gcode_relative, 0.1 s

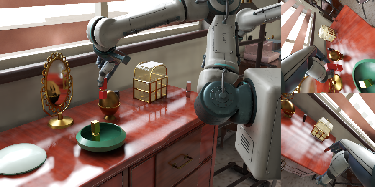R 538 85 175, -1 -1 -100, 76 65 -1, 93, tips 15 -10 122, 21 103 119, 4 105 123, -13 105 119, -28 101 98. L 324 512 189, 16 37 -92, -92 39 0, 2, tips 15 -29 122, 17 -58 122, 7 -32 70, -8 -29 65, -17 -31 56. Camera -671 431 508, 94 -4 -34, -4 -100 1

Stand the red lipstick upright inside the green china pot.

T2 G91 G1 X-19.8 Y-5.9 Z-10.1 A-0.6 B0.5 C-1.9 S0.0
